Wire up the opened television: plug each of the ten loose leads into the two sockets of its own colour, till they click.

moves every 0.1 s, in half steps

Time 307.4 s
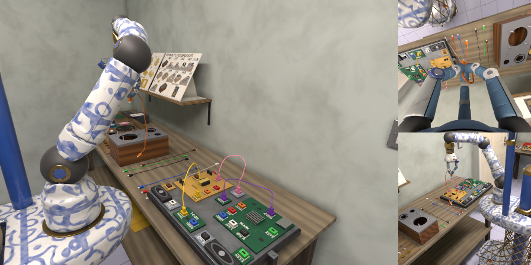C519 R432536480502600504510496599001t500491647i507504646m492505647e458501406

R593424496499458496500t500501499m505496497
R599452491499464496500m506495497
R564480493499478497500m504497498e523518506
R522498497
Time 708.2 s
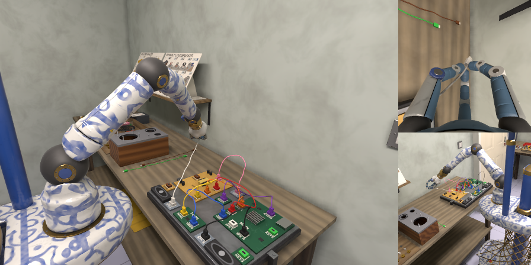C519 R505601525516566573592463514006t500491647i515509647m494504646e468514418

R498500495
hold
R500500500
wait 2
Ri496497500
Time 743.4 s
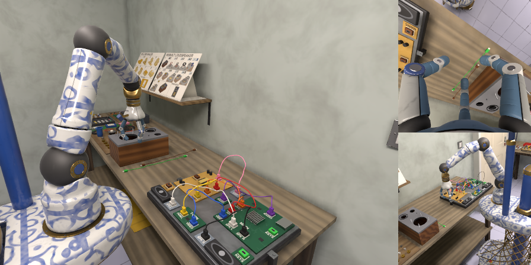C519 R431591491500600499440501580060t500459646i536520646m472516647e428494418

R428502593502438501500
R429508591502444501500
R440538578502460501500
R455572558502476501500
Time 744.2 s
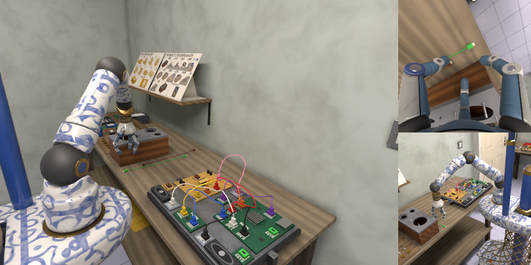C519 R412620514500600499411501545060t500459646i536520646m472516647e428514446

R501580498502500501500
R500566500
R502550501
R500536500
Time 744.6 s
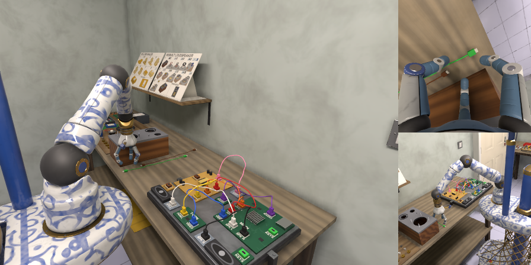C519 R412633514500600499411500545060t500459646i536520646m472516647e428521451

R501520498
hold
hold
R500498500
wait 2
Rt500501500m501500500
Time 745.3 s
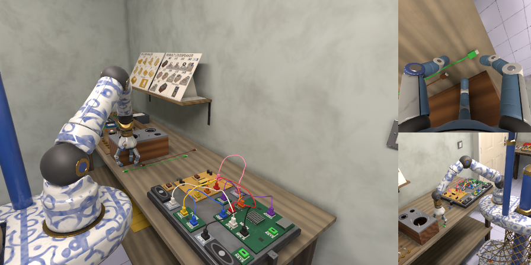C519 R412635514500600500411500545060t500459646i536520646m472516647e428522452

hold
hold
hold
Rt500501500m501499500
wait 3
Rt500501500
hold
hold
R501510496t500506503m505497501
R502520494499500502500
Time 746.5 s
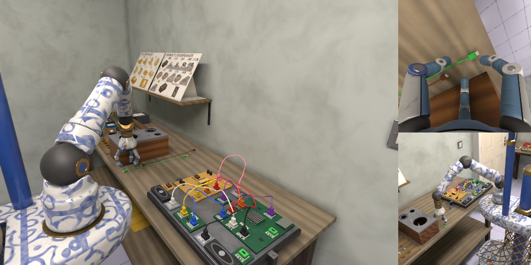C519 R413637514500600500411500545054t500464648i536520646m476514647e428522452

R504524495t500506502m505497501
R503524497499498502500t500507502m505497501
R501522498t500508501m505497501
R501518498t500509501m505497501
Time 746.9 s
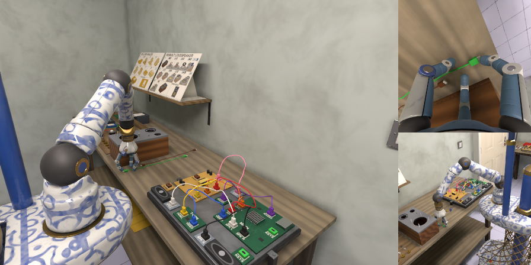C519 R413642513498600499410499544044t500473650i536520646m481511648e430525454

R500514500t500512499m506496500
R500508500t500512498m507496499
Rt500513497m508495498
Rt500514495m508495497
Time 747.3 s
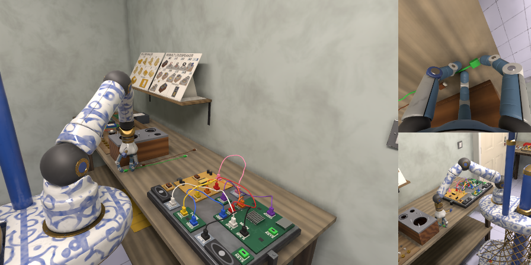C519 R413643513499600499410499544028t500487648i536520646m489506647e429526454

Rt500514495i500501501m507496498
R500502500t500512495i499501501
Rt500502500
Rt500498501
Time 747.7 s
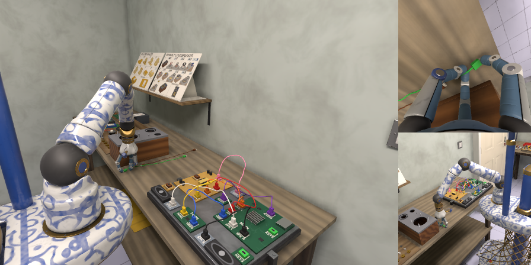C519 R413643513498600499410499544020t500496645i536521647m493505647e430526455

Rt500496502i497500500m502497498
Ri497499500
Ri497499499
R500498500496500505500i498498499m502499499
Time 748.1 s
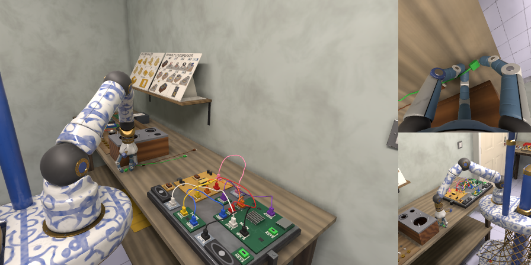C519 R413643513498600499410499544021t500493647i534521647m493504646e430526455

R502494501488502517500i500498499
R503490499482502527500i502500500
R503486499482500532500
R501484498482500532500
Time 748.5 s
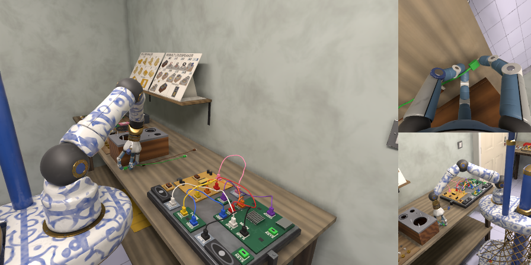C519 R412641512478597486412487546021t500492647i535520646m493504647e439532456

R499486496480502533500
R498488495480502533500
R498490495480502531500
R498492495480500531500
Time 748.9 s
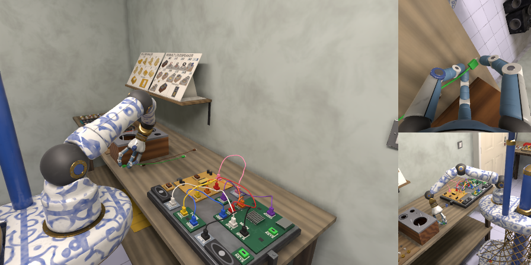C519 R411638511457586472417474550021t500492647i535520646m493504647e447543457

R498494495480500533500
R498496495480502533500
R498498495480502531500
R499500496483502530500
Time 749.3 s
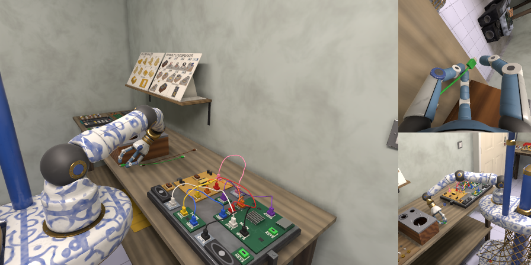C519 R410636510440570462424465555021t500492647i535520646m493504647e450558460

R499502497483502528500
R499502497484500526500
R499502497485500522500
R499502497489500517500
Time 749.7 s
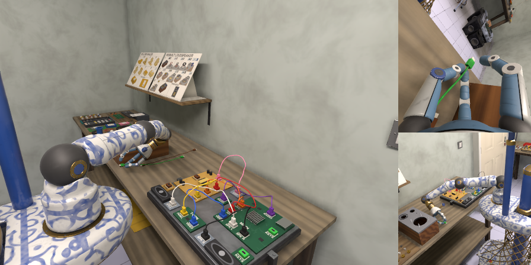C519 R410636510427551455433457561021t500492647i535520646m493504647e448574462

hold
hold
hold
hold
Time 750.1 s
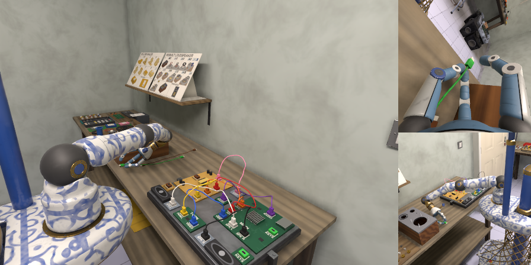C519 R410636509426548454434456561021t500492647i535520646m493504647e446578462

Ri495497502
Ri495498502
hold
Ri495498502
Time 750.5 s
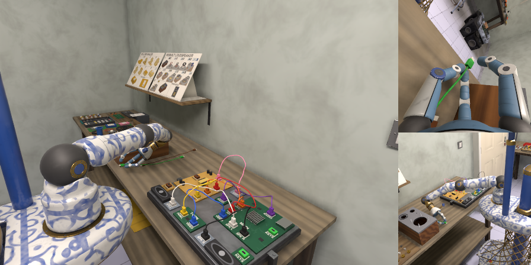C519 R410636509426548454434456561018t500492647i531518648m493504647e446578462

Ri496497502
Ri496497502
Ri496497501
Ri494497500
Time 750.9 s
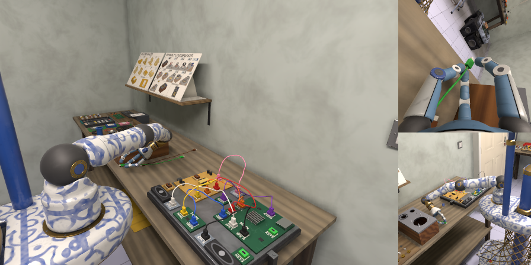C519 R410636509426548454434456561015t500492647i526515651m493504647e446578462

Ri493496500
Ri493496499
Ri493496499
Ri492496498
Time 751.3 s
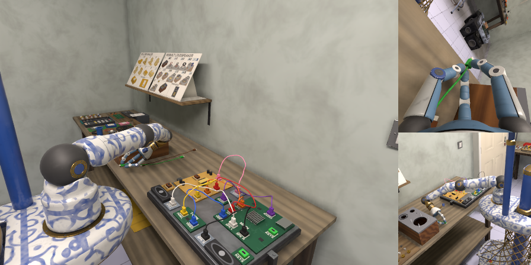C519 R410636509426548454434456561009t500492647i518511650m493504647e446578462

Ri492496498
Ri493496498
Ri493496498
Ri493495498
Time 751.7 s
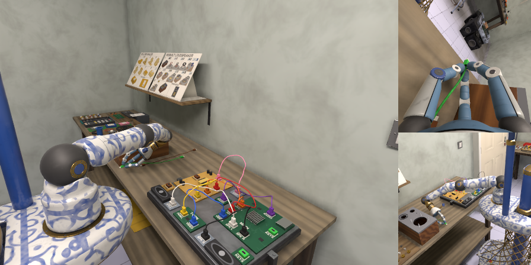C519 R410636509426548454434456561003t500492647i511507648m493504646e446578462

Ri493495498
Ri493495498
Rt500501499i492494496
Rt500502498i491494495
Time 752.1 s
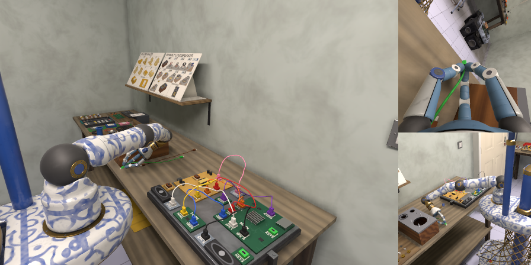C519 R410636509426548454434456561001t500491647i508504648m493504646e446578462

Rt500503497i492496495
R500496500501500498500t500505497i493497496
R498480499507500486500t500506497i493499496
R496460499517500470500t500508497i493500496m503499498
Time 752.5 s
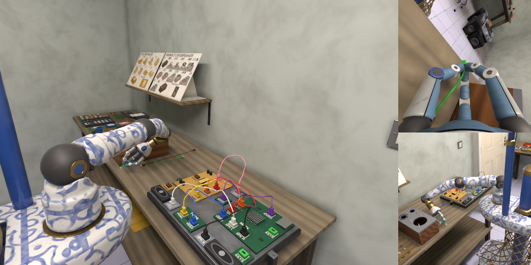C519 R409633510430556456431459559001t500491646i508504647m493504646e448572462

R497442497522500463500
R499432496522500463500
R504420495522500463500
R511412493522500463500
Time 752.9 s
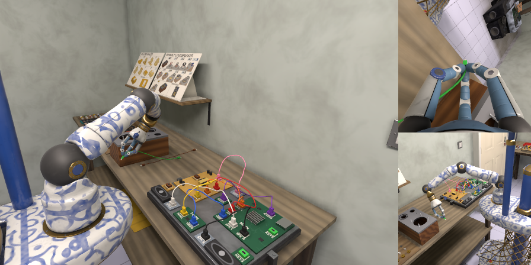C519 R411618509449580468421470553001t500493646i508506647m494505646e450541455

R518406492522500463500
R522402491522500463500
R527400491522500463500
R527402491522500463500
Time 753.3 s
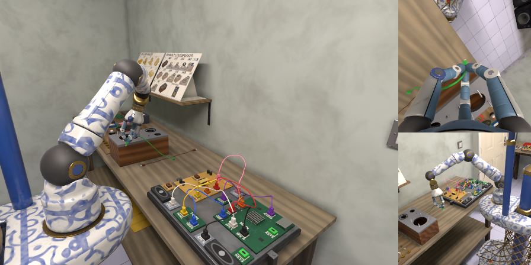C519 R417598508473595484414484549001t500493646i508506647m494505646e443516442

R527402491522500463500
R528402489519500464500
R528404489515500471500
R529406491510502478500
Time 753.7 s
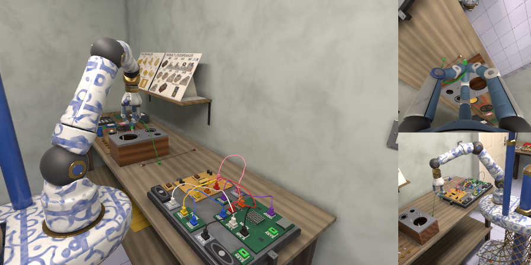C519 R424576506497600498412498548001t500493646i508506647m494505646e434501428

R531406492505512487500
R531406492501526496500
R532406493500544500500
R533406491499560502500
